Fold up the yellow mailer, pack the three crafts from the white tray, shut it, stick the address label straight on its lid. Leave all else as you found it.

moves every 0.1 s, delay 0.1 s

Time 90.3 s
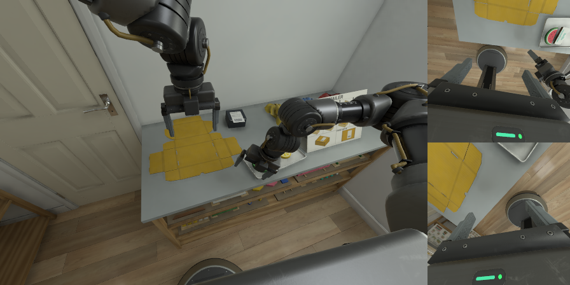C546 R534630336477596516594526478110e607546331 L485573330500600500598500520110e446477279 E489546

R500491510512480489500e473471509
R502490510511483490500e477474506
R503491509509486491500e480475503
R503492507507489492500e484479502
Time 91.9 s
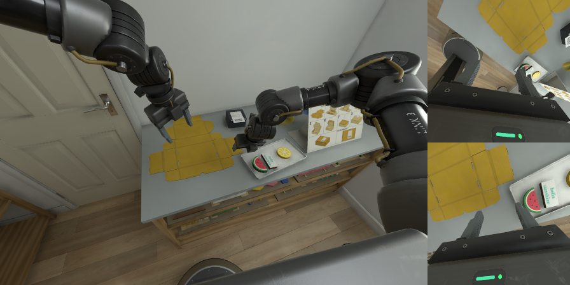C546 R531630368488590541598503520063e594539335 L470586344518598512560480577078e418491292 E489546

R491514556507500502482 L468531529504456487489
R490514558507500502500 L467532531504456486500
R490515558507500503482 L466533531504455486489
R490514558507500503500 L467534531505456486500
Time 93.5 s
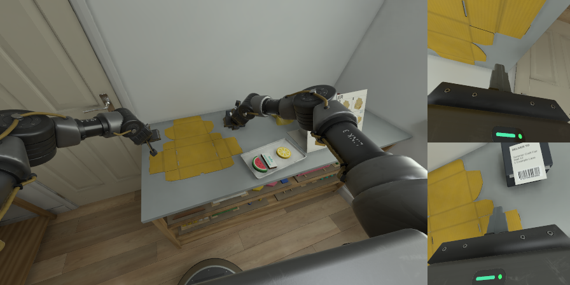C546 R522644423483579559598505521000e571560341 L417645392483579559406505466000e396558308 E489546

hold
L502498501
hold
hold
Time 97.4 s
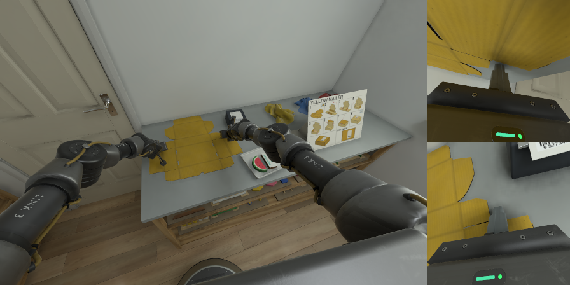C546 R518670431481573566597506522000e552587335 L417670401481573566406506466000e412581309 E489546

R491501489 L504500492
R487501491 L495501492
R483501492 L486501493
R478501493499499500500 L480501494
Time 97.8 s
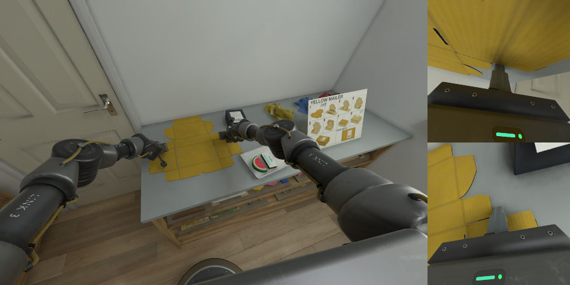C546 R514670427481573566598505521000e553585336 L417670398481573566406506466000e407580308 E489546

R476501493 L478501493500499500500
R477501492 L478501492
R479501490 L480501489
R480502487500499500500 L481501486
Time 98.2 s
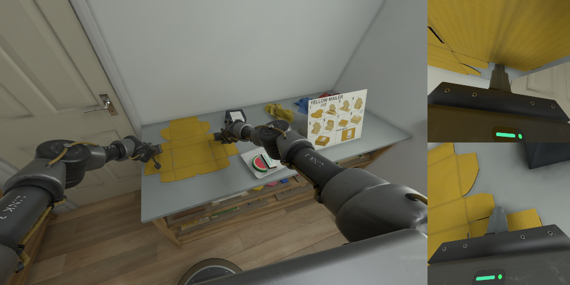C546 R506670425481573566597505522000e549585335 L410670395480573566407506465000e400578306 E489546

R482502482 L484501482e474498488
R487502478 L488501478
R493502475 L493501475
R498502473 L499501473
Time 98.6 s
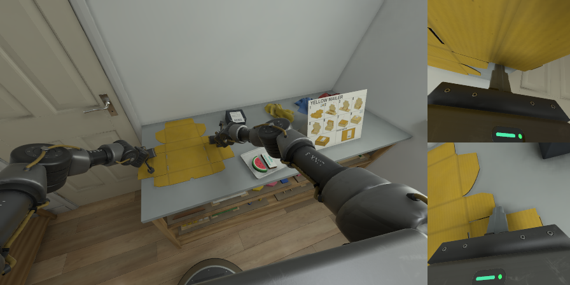C546 R501670418481573566597505523000e551583336 L404671389480573566407506465000e392578302 E489546

R503502473 L503501472
R505503472 L506501472499499500500
R507503472498499500500 L507501472
R507503472e519494502 L507501472
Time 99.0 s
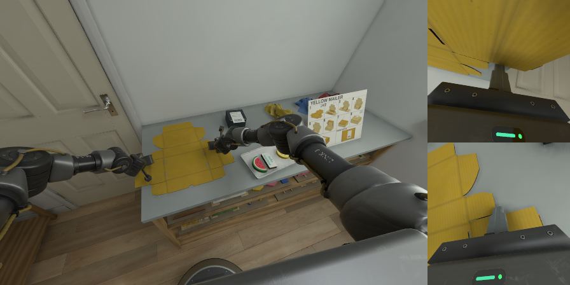C546 R501670406480572566597506523000e561580338 L405671376479573565407506464000e383576298 E489546

R508503473e516493502 L508501472
R509503473 L508501473
R509503473 L508501474
R509503475 L508501475
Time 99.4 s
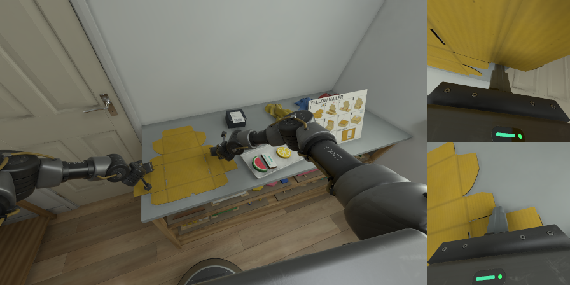C546 R504670396480573566597506523000e568578338 L408670365479573565407506464000e378575294 E489546

R509503475 L508501475e495500496
R509503476499499500500 L507501476
R508503478 L507501478
R508503480 L507501480500499500500
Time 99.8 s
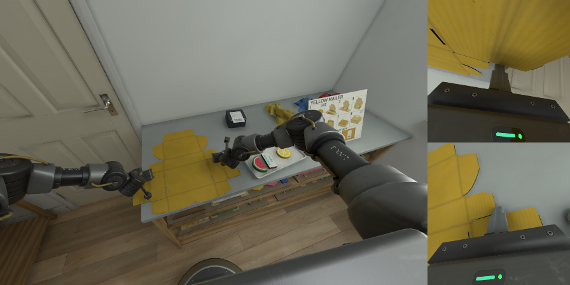C546 R507670386479572566597506524000e574577338 L411670355479573565407506464000e376575292 E489546

R507503481499500499500 L506501481
R507503482 L506501482
R506503484 L505501484
R505501485498500500500 L505499487500501499500
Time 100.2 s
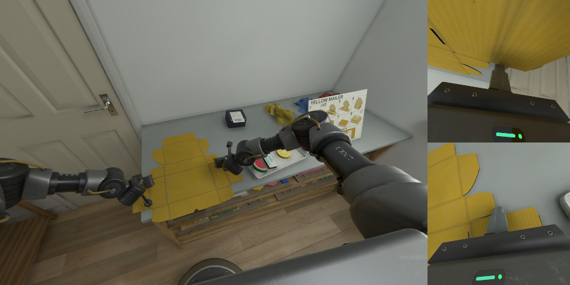C546 R509670379479572566597506524000e576578338 L413670348479573565407506463000e375577291 E489546

R501494485494501502500 L503491493503507499500e488489493
R497485484491503504500 L500482500507514498500e479480487
R494477484489504505500 L498475503509518497500e473479480
R491481471487505506500e502489502 L497469505512523496500e467489468
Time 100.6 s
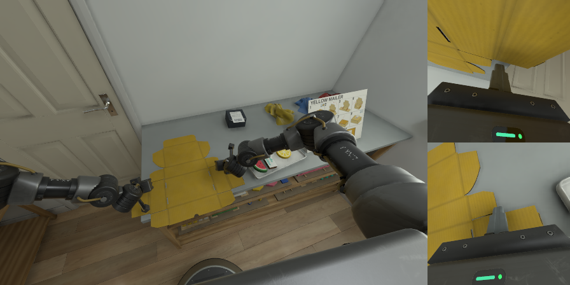C546 R509667373478576561597510522000e579577337 L414667344486570570404508472000e370574288 E489546

R489489456485505507500e498495502 L497461508515528496500e463497454
R487496445483506507500 L496457511517531496500e462501447
R486498441483506507500 L496456513518532496500e467500448
R486498441483506508500 L495461517519533496500e478503460
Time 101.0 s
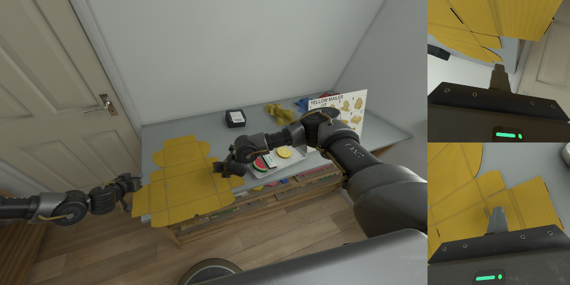C546 R504662354474586544596524510000e579575338 L414651348521555581402515515000e354571267 E489546

R486498441482506508500 L493469521518533496500e490504479
R486499442482506508500 L491480529518532495500e504509503
R485500442482506508500 L490489537517532495500e518519524
R487506449484505507500 L490497535515529496500e525531528
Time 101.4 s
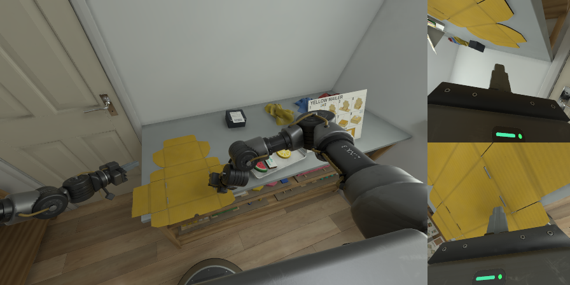C546 R500661333467590528594535497000e577577338 L411641356555535576417512554000e352572263 E489546

R489512461487504506500 L492498530512523497500e529536526
R491516468489503505500 L493500525510519498500e534539525
R494514474491503504500 L495499519508516498500e536535525
R497508485495501503500 L497500509
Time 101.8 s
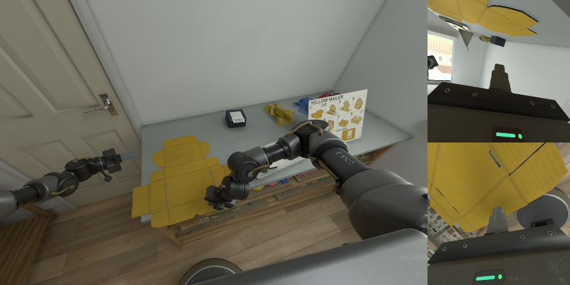C546 R495666314460591511590541483000e577587334 L408640370582519554444502583000e368589277 E489546

L500500504502503500500
hold
hold
R502505502 L503500503
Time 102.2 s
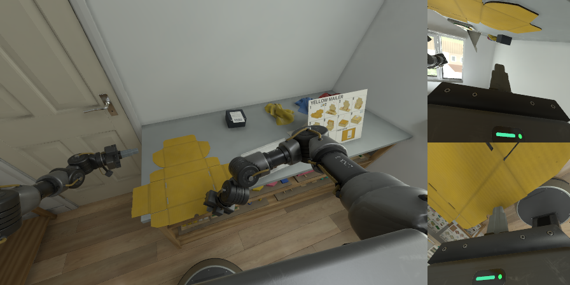C546 R494667311459591509589542481000e577588334 L407640371585517550449500586000e370591279 E489546

R504510503 L506500506
R504512502 L506500506500501500500
R502510501
R500509501
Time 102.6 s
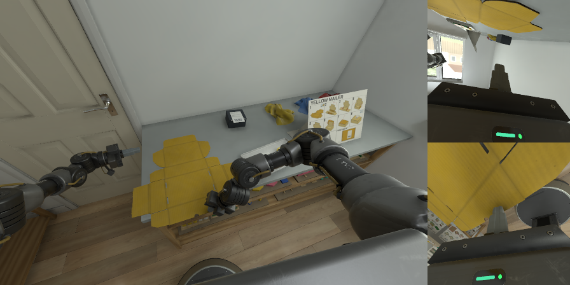C546 R495671312459591508589542481000e579591332 L409640373585517550450500586000e372592280 E489546

R499510501
R499511502
R499510503
R499509503
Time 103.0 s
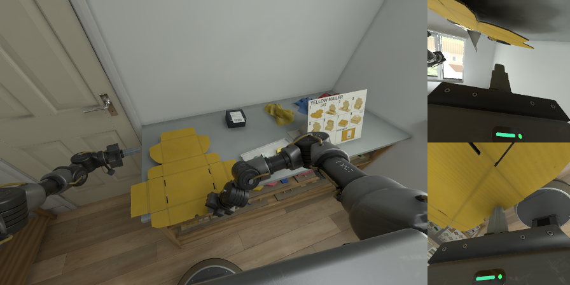C546 R495674313459591509589542481000e580593331 L409640373585517550450500586000e372592281 E489546

R499508503 L502500501
R499506503 L509502505
L517504510
L522505513
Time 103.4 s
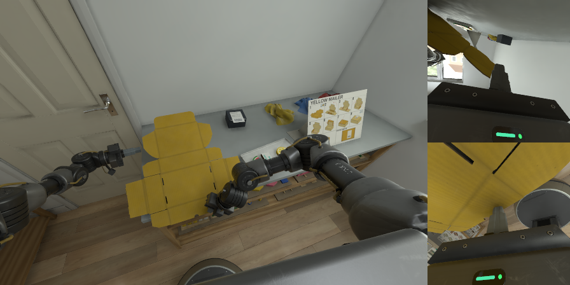C546 R495677314459591509589542482000e580594330 L410640374585517550449500586000e373592281 E489546

L522504513
L522504513
R500500500 L520504512
R500499499 L513503508
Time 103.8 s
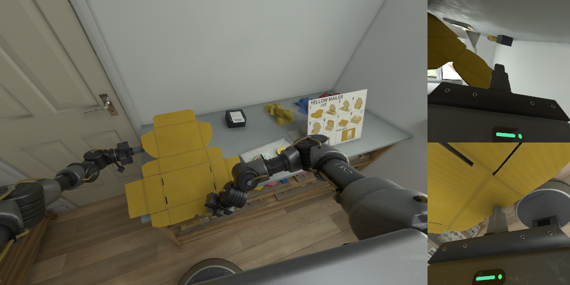C546 R494677314459591509589542482000e580595330 L420642380585517550450500586000e381594287 E489546

R501497499 L505501503
R501496498
R500493499501502500500
R499478501503507503500
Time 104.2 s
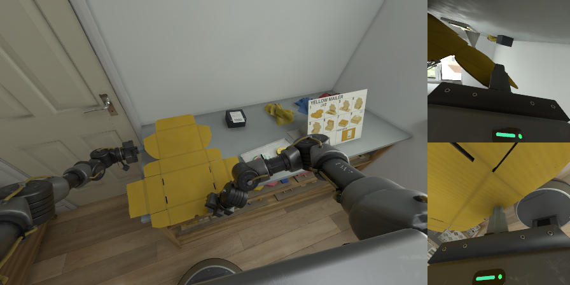C546 R495676313459591509589542481000e580594330 L422643381585517550449500586000e381595287 E489546

R497464506505512507500e506487505
R492463518506515509500e505487505
R485474532506516510500e503494502
R481485542506516510500
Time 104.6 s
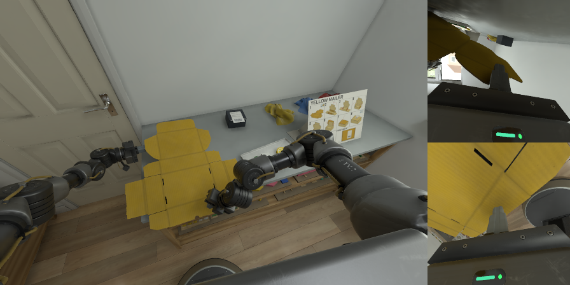C546 R492663318453585522580552470000e582590332 L422643381585517550450500586000e381595287 E489546

R482495545506516509500
R485511537506516509500
R490524527507515509500
R497525514505510506500
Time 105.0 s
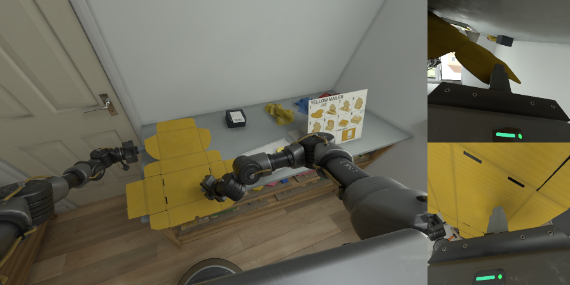C546 R485664334450577540564564458000e584598327 L422643381585517550449500586000e381594287 E489546

R501519506
R502516502
R502515500
R502513500
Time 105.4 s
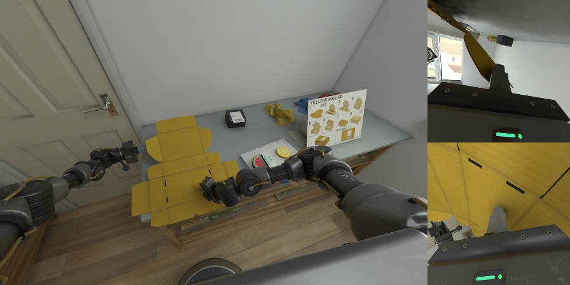C546 R485669337449572546559569457000e585603325 L422643381585517550449500586000e381595288 E489546

R502513499
R502512499
hold
hold
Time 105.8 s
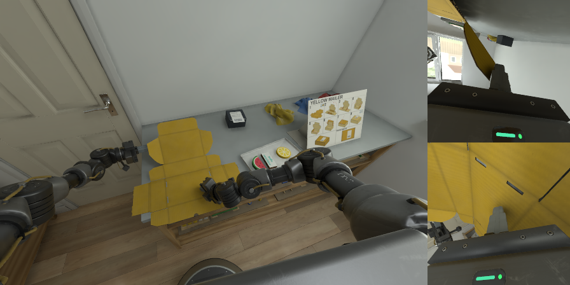C546 R485670337448572546558569457000e585603324 L422642381585517550449500586000e381595288 E489546

L511497491493503494500
L522493480487506488500
L528490473483507486500
L527489472481507487500
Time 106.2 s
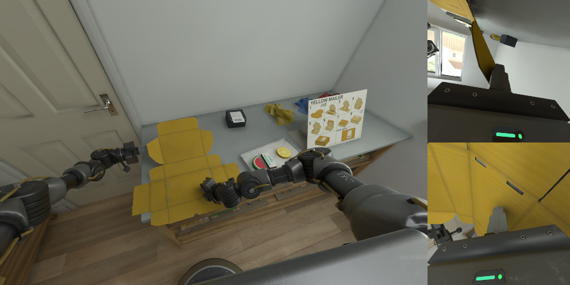C546 R485670337448572546558569457000e585603324 L427641376589514544454515588000e378594285 E489546

L523488471479506489500
L521489469477505491500
L517491467476504493500
L516493465476503494500
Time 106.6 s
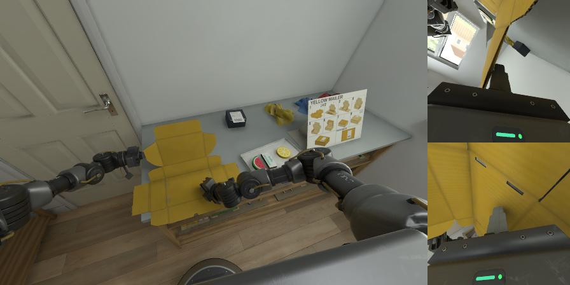C546 R485670337448572546558569457000e585603324 L436636363593512534465547581000e369588280 E489546

L514497464476502495500
L513500464476502496500
R501510498 L511505464476501496500
L510508464475501496500
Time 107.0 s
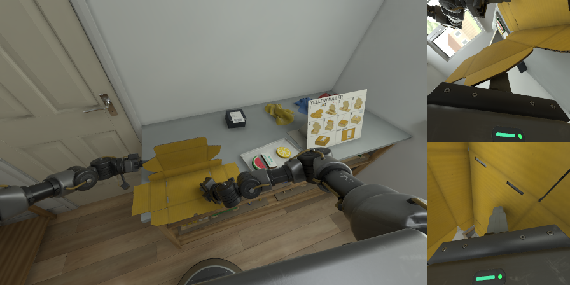C546 R485670337448572546558569457000e585603324 L442635348595515527471573561000e362585273 E489546

L509512465474500497500
L509513468476500498500
L506510479485500499500
L501503495493500500500
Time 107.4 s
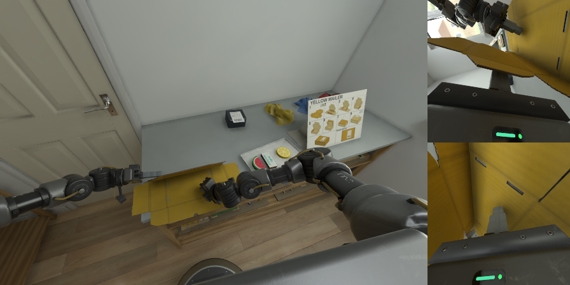C546 R485670337448572546558569457000e584603324 L446639335596520522474591533000e359585268 E489546

L491494518496499501500
L482489535495497503500
L475490545494495506500
L474495547493495509500
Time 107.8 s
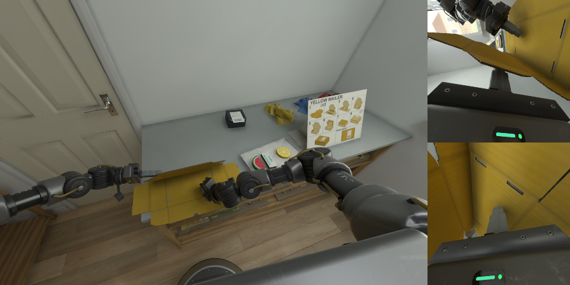C546 R484670337448572547558569457000e584603324 L441636342594524523471592526000e360581272 E489546

L473501546493496512500
L472506544493497514500
L470511541493498516500
L466516537494498517500
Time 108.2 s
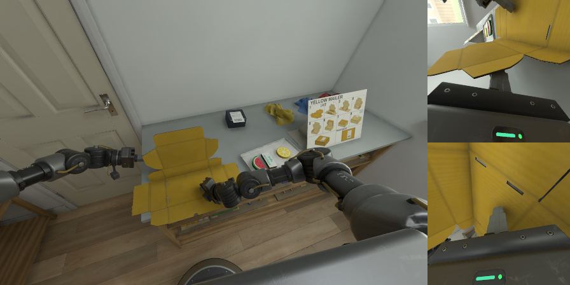C546 R485670337448572547558569457000e584603324 L430637360588541525455588515000e367574285 E489546

L461521524494499520500
L458526510494500521500
R502510498 L466533495496501517500
L478541484499502512500
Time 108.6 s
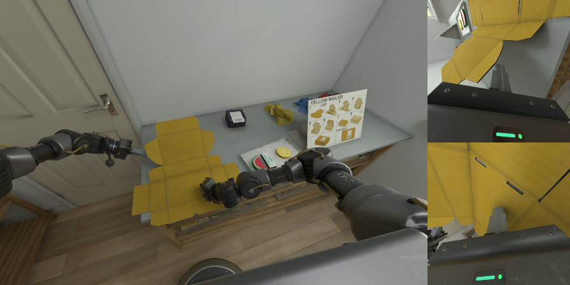C546 R484670337448572546558569457000e584603324 L416644368575562522435576508000e373568292 E489546

L489547476501502507500
L499546476502503504500
L518539485502503503500
L533529497502503503500
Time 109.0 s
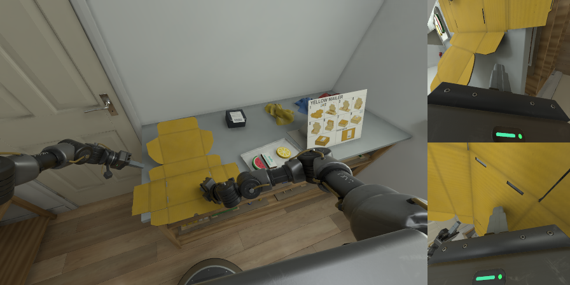C546 R485670337448572547558569457000e585603324 L412663359568571519427567511000e373576290 E489546

L528515503
L512506502
hold
L500501500
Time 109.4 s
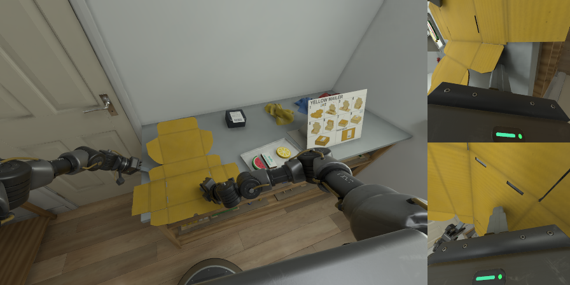C546 R484670337448572546558569457000e584603324 L420669359567572519426566514000e376578292 E489546

L500501500500500500500
hold
hold
L500501501
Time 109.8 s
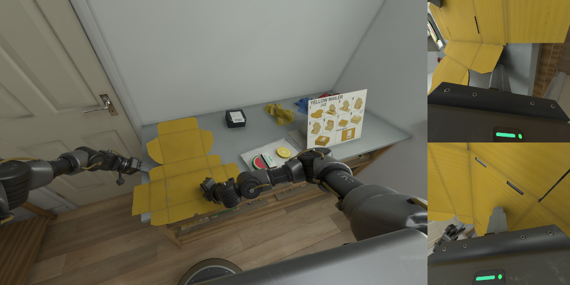C546 R485670337448572546558569457000e585603324 L420669359567572519426566514000e376578292 E489546

L503497497498498500500e496493499
L508490490495495499500e488486494
L512485482492491499500
L513485477490488501500
L513488477489484501500
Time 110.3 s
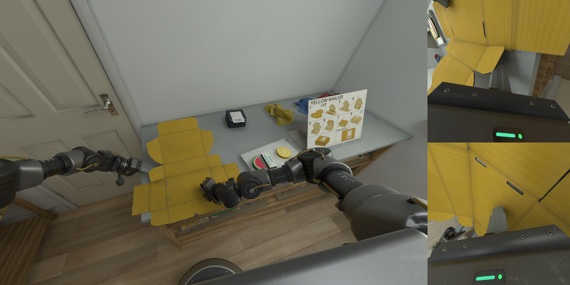C546 R485670337448572546558569457000e585603324 L423664354566573520426567502000e369572288 E489546

L513492480490480500500
L513493484492477499500
L513494486493475498500
R501510498 L516495490494474498500
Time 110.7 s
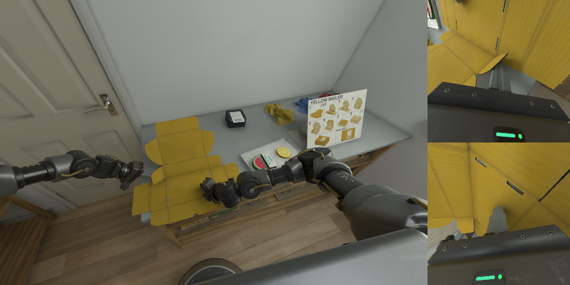C546 R485670337448572546558569457000e585603324 L428661346559576528429565473000e362571280 E489546

Re496500501 L522495494497474499500
L526494501499476500500
L526494508500481500500
L525497515500486500500e516504518
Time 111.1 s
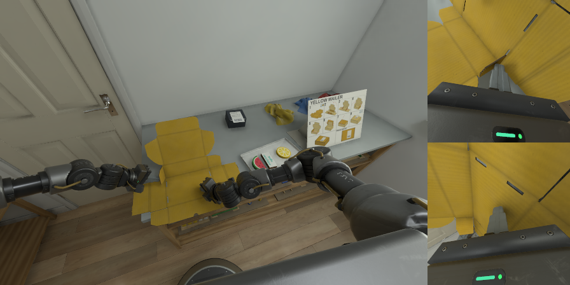C546 R485670337448572547558569457000e584603325 L437658344547577544445564447000e363575279 E489546

L523500520500490500500
L519504524500493500500
L515508525500495500500
R502511498 L504503511500496500500
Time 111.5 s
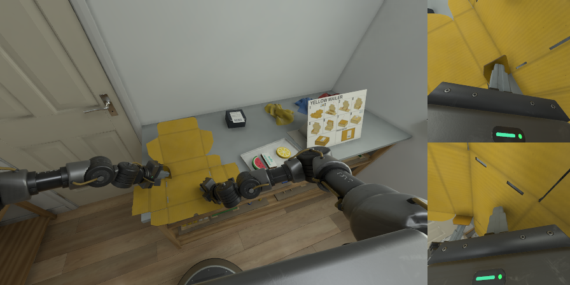C546 R484670337448572546558569457000e584603325 L445659352540577550452564440000e371578287 E489546

L489490484499497500500
L476482461
L472481451500499500500
R501508498498495494511 L480488447499499501500e469490464
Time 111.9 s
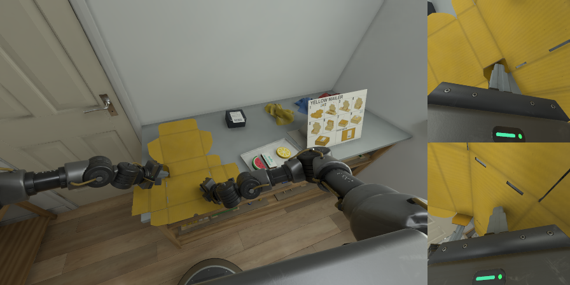C546 R485670337448572546558569457000e584603325 L440655344538577551455564438000e361574278 E489546

R500504499498488488500 L494494445499499501500e478496470
R500499500497482482522 L509501445499499500500e488505479
R501496501497480480500 L521506446499499500500
R503497501498479479518 L527509447
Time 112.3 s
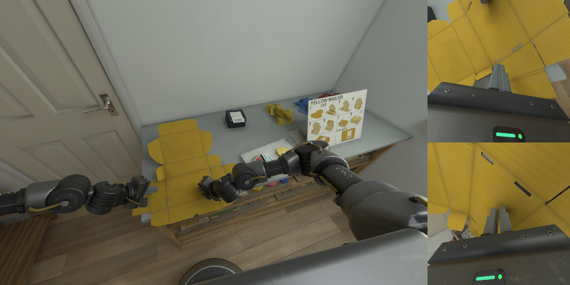C546 R484669337452579539571561465014e580597329 L438652324537577552455563437000e356574269 E489546

R502497504498480480500 L530508448499499501500
R501499507498480481512 L530511450
R499499508498481482500 L531515453
R497500508498480481511 L530525462
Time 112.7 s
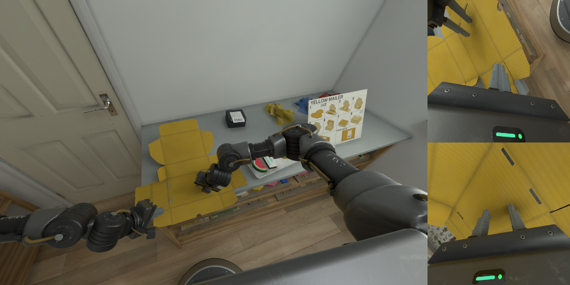C546 R484668339468592523593535490044e563583336 L451656300535579551455562435000e359592263 E489546

R495501509498480481500 L528538475500499500500e524568457
R495502510499480481511 L525549492500499500500e529557467
R497503511499481482500 L523552507e530541486
R498504510499484485500 L518543513
